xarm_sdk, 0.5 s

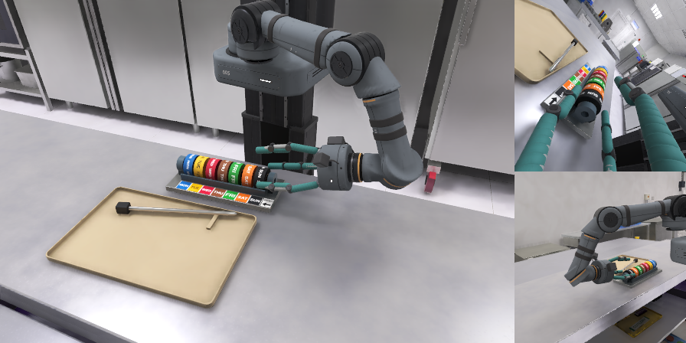R 354 223 82, 20 -96 -20, 5 -20 98, 77. Base. Camera 991 624 592, -68 -46 -57, -54 84 -3
arm.set_servo_cartesian([353.7, 223.1, 81.6, 101.8, 0.8, 11.8])
arm.set_gripper_position(510)
base.move(0.0, 0.0, 0.0)

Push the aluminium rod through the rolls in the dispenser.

arm.set_servo_cartesian([383.1, 200.4, 130.6, 109.6, -7.6, 0.3])
